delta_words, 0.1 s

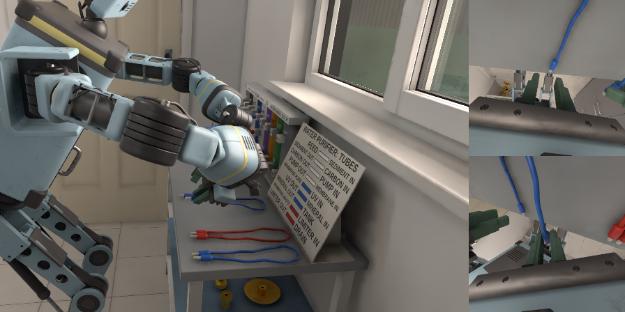R -59 460 911, -59 69 42, 16 61 -78, 13. L -77 456 1037, -51 86 -6, 6 -3 -100, 28. Base. Camera 524, 3 35 94, 100 -8 0

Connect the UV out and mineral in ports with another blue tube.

R right 2 up 1 near 6 tipaway 4 tipleft 1 close 13 L right 3 down 7 near 11 tipaway 1 ccw 2 B500500500
